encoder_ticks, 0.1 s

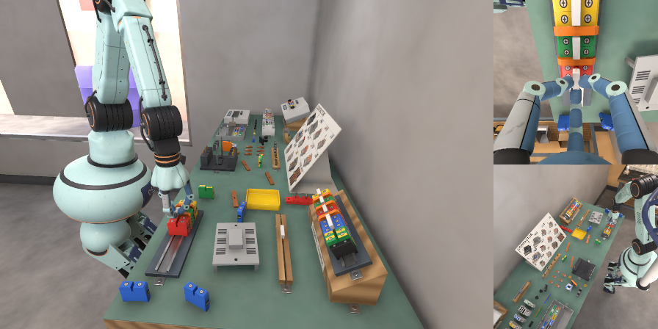R joints 51 18 126 13 32 -22, 225 -300 919, 0 0 -100, 77 -64 0, 7, tips 0 -11 146, 11 6 145, -10 6 145. Torso joints 272. Base. Camera 369 -856 1328, 8 90 -44, 100 -8 1
2633,2252,3481,2191,2409,1797,7,0,-11,146,11,6,145,-10,6,145,272,0,0,2048

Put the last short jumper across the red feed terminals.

2630,2255,3483,2189,2398,1795,0,0,3,138,-7,-4,134,7,-4,134,272,0,0,2048
